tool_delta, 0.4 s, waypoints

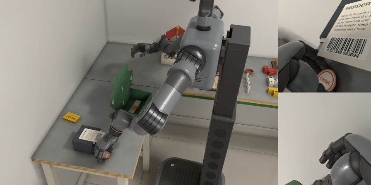R -14 902 1575, -42 8 -90, -90 -12 41, 34, tips 17 21 124, 26 72 125, 6 72 124, -15 73 121. L -178 1135 989, -1 100 1, 79 0 62, 45, tips 17 -14 124, 26 -74 125, 6 -77 125, -15 -73 121. Base. Camera 1152, 0 61 80, 100 1 0

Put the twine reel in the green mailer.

R500500500500500500499t500500500i500500500m500500500r500500500 L500500494500500500483t501486498i500505499m500504499r500502500 B500500500
